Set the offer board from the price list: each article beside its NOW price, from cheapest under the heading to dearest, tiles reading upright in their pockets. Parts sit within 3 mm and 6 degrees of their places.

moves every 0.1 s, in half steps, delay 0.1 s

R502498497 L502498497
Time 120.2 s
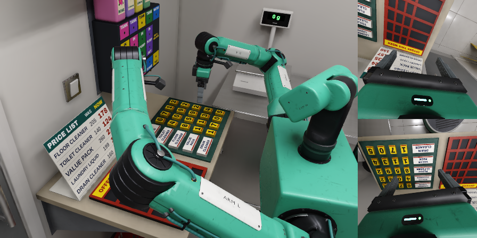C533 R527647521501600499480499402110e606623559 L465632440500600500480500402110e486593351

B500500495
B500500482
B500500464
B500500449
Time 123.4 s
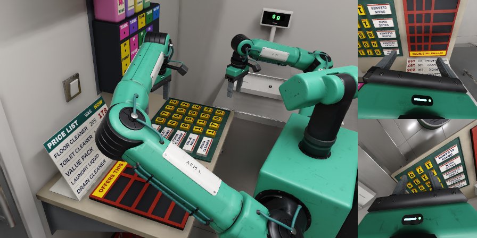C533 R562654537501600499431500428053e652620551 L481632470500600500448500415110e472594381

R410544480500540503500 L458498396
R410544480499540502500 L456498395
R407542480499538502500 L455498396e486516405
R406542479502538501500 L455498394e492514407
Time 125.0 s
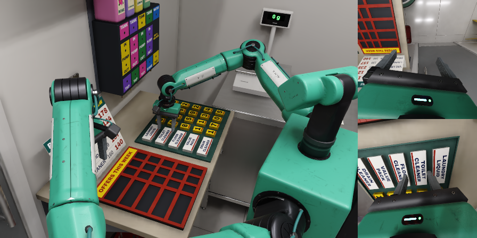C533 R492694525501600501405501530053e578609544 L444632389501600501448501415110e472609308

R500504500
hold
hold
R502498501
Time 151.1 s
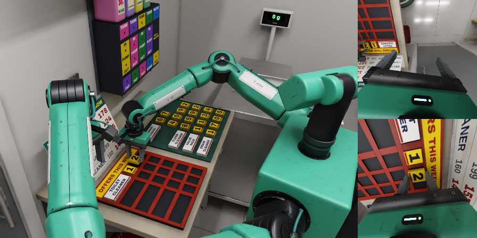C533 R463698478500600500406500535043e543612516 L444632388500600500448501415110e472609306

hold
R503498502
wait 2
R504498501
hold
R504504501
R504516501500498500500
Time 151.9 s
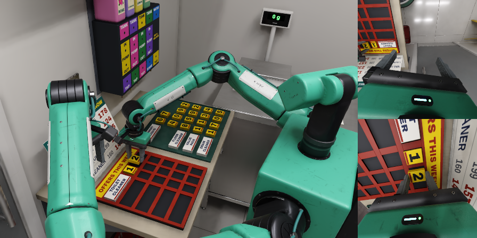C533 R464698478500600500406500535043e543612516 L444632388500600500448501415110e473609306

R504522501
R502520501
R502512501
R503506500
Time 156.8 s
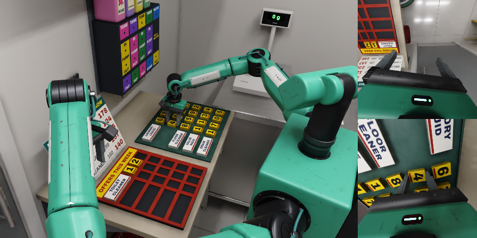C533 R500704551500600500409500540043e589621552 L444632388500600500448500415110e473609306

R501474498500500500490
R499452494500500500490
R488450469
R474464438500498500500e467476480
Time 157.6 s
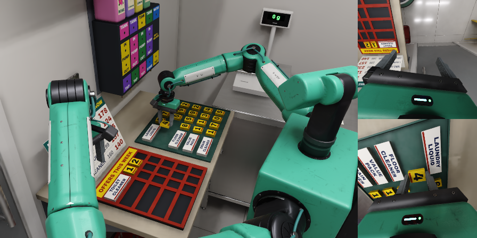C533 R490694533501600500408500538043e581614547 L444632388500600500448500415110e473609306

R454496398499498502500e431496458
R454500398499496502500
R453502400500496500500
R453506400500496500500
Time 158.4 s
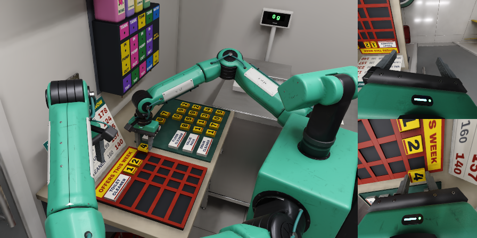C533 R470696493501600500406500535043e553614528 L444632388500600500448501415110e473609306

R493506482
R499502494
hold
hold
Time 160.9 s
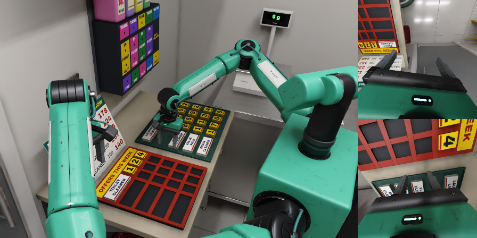C533 R497694498500600500406499533053e574607541 L444632388500600500448501415110e473609306

R611504536e596502542
R611506536e598510539
R605510534e598512533
R596514529e593530532
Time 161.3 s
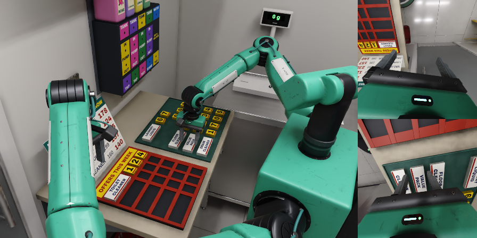C533 R520695505500600500406499533053e595607550 L444632388500600500448501415110e472609306

R570512523e571544528
R546510515e546538519
R524508508
R509502502
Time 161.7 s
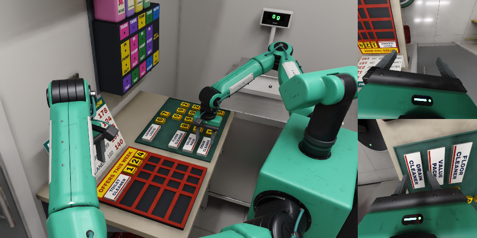C533 R535697509500600500406500533053e611614555 L444632388500600500448500415110e472609306

hold
hold
hold
hold
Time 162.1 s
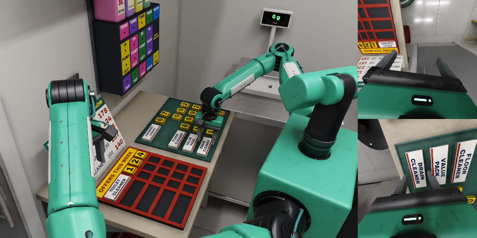C533 R536698510500600500406500533053e612615555 L444632388500600500448500415110e472609306

R500516500
R500532500
R500534500
R500520500
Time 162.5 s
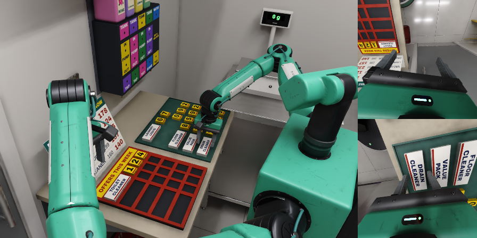C533 R536702510500600500406500533053e611616555 L444632388500600500448500415110e472609306

R501510498
hold
hold
R503498500500500500460
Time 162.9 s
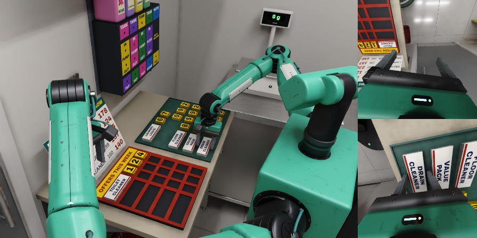C533 R536704510500600500406500533053e610617556 L444632388500600500448500415110e472609306

R503498500500500500460
R503498500500500500460
R503498500500500500490
R503494500500500500490
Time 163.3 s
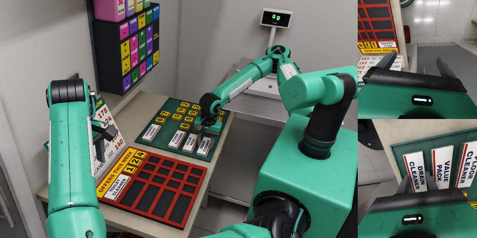C533 R536704510500600500406500533043e610617556 L444632388500600500448500415110e472609306

R501474498500500500490
R496454495
R479454474e474468488
R458468453
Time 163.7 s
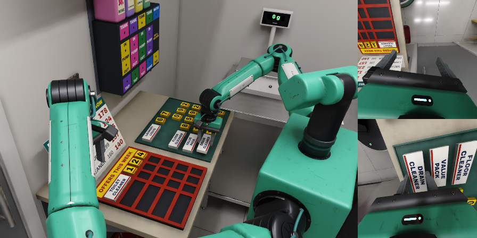C533 R535698509500600500406500534043e611616555 L444632388500600500448500415110e472609306

R439480434
R431486426
R429490422e393480460
R430492423e398482453
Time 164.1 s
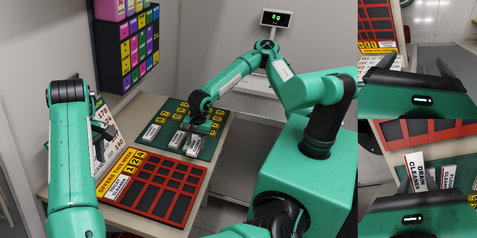C533 R522694496501600500406501533043e593610550 L444632388500600500448500415110e472609306

R429494422e400488450
R430494423e405496446
R429496424e409500444
R429500424e413504440
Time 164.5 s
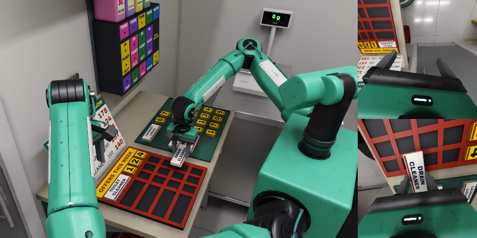C533 R506693480501600500406501533043e572607540 L444632388500600500448500415110e472609306

R429500424
R432500424
R431502426
R431502426499502502500
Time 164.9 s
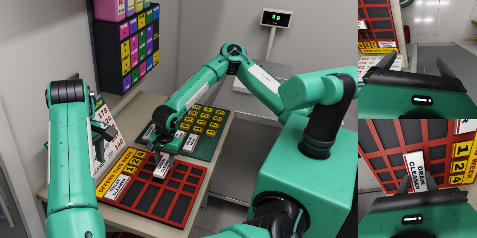C533 R490694464501600501406501533043e554608527 L444632388500600500448501415110e473609306

R431506426
R431506426e437518420
R436510429
R441510436
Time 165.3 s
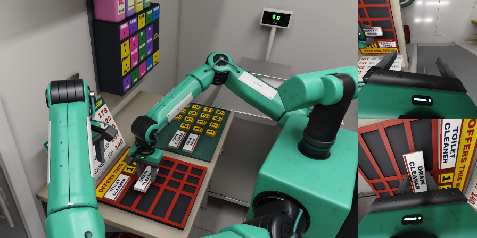C533 R475695448501600500406501534043e540612512 L444632388500600500448500415110e472609306

R458510453
R473508470
R487504488
hold
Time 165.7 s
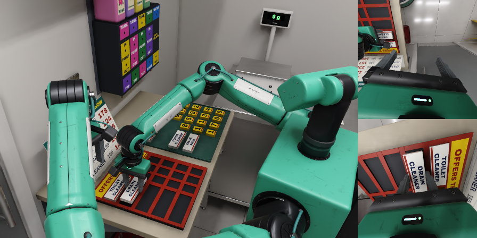C533 R466698439501600500406501534043e532616500 L444632388500600500448501415110e472609306

hold
hold
hold
R502506501
R500516500
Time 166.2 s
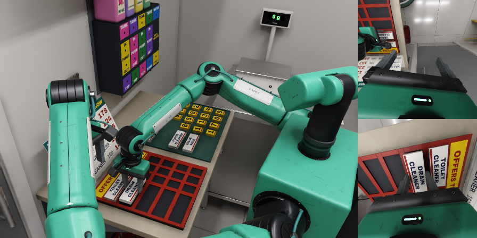C533 R466698439500600500406500534043e532617499 L444632388500600500448501415110e472609306

R500520500
R502516501
hold
R504500501
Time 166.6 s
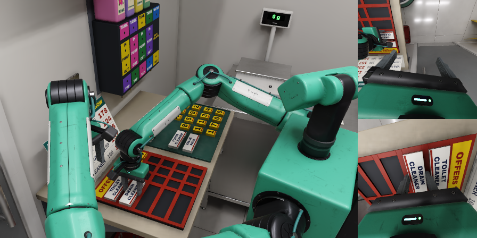C533 R465702439500600500406500534043e531619499 L444632388500600500448501415110e472609306

hold
hold
R503498500500500500510
R503498500500500500506
hold
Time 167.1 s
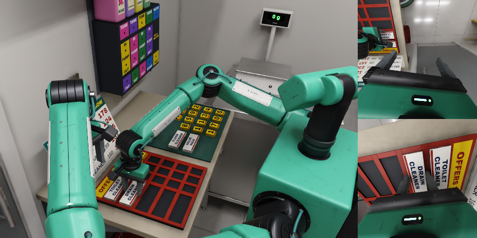C533 R465702439500600500406500534044e531619499 L444632388500600500448501415110e472609306

hold
R504486501
R504464501
R513456520500500500504
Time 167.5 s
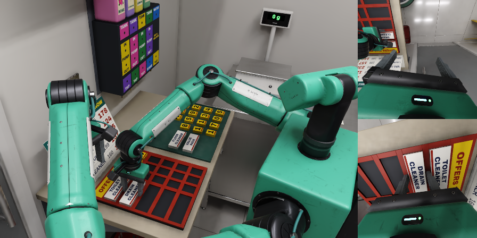C533 R465701439500600500406500534049e531619499 L444632388500600500448501415110e472609306

R530468550
R547482580
R557488598e554478581
R562492601500498500500
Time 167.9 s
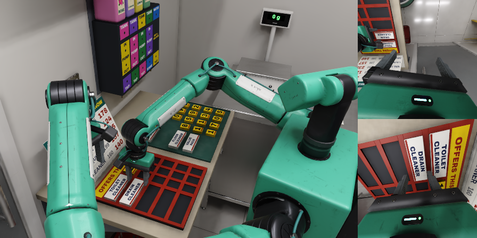C533 R471695448500600500406500534053e537614508 L444632388500600500448501415110e472609306

R562494601
R562496601
R560496600
R559496602e576496569
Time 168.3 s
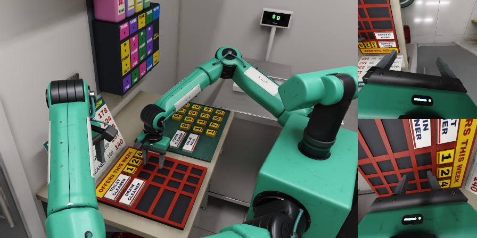C533 R483694469500600500406500533053e552611525 L444632388500600500448501415110e473609306

R560496603e581498566
R562498601e584500561
R562500601
R560500603500498500500
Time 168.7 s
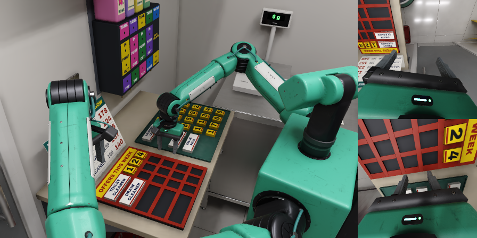C533 R496694490500600500406500533053e569610540 L444632388500600500448501415110e472609306

R560500603
R560502603e589514542
R560502603e586514535
R562502601e587516530
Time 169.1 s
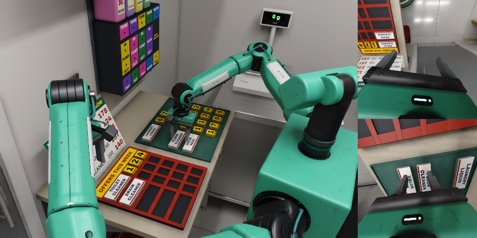C533 R509694511500600499405500532053e589613550 L444632388500600500448501415110e473609306

R562502601503500500500
R560504600
R560506600
R558508599e576524512
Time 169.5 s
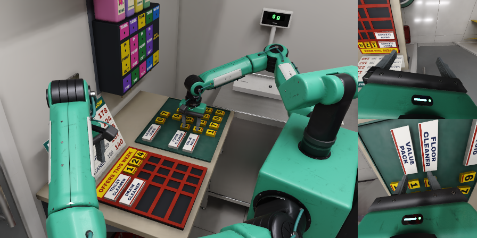C533 R522695532500600500405500532053e609617556 L444632388500600500448501415110e472609306

R553508592500498500500e562520507
R544508575e549518504
R534508555e533514502
R522504531
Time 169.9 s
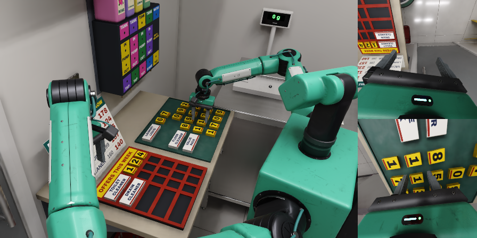C533 R533697551500600499405500531053e624622557 L444632388500600500448500415110e472609306

R509500512
hold
hold
hold
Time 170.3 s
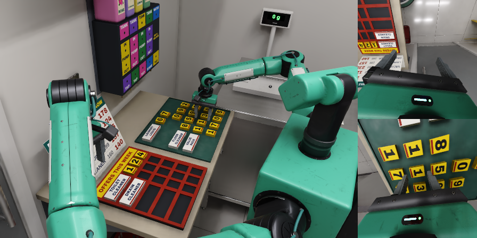C533 R536698555500600500405500531053e627623557 L444632388500600500448500415110e472609306

hold
hold
R501498496
hold
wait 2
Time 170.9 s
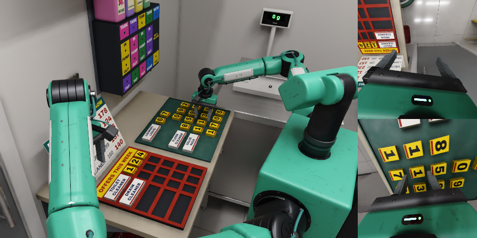C533 R535698555500600500405500531053e626623557 L444632388500600500448500415110e472609306

R503516500
R503532500
R503534500
R500520500e490514503
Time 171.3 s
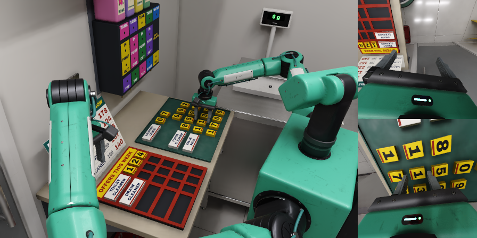C533 R536701555500600500405500531053e626624558 L444632388500600500448500415110e472609306

R501508498e498516503
R501502498e498516503
hold
hold
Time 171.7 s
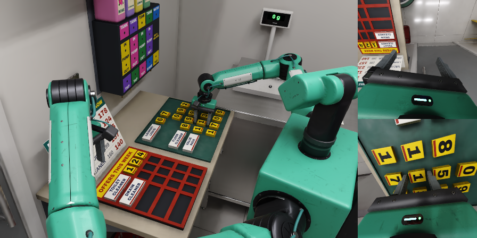C533 R536705555500600500405500531053e626627558 L444632388500600500448500415110e472609306

hold
R501498498500500500460
R501498498500500500460
R503498500500500500460
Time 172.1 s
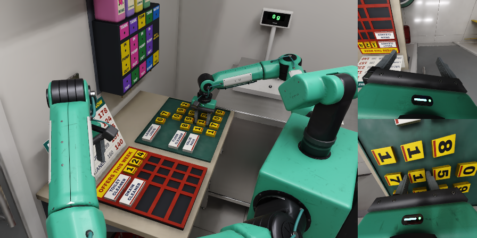C533 R535705555500600500405500531043e626627558 L444632388500600500448500415110e472609306

R503498500500500500490
R501484498500500500490
R501460498502500501490
R492450484
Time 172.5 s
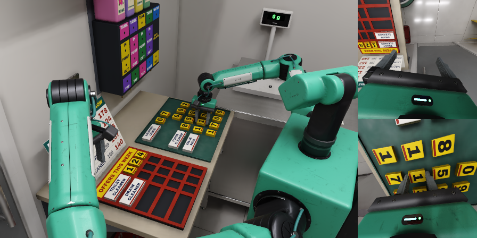C533 R535703555500600500405500531043e626627558 L444632388500600500448500415110e472609306

R476460455500500500500
R458476429
R446486415e425476494
R443488410500502500500e420472490
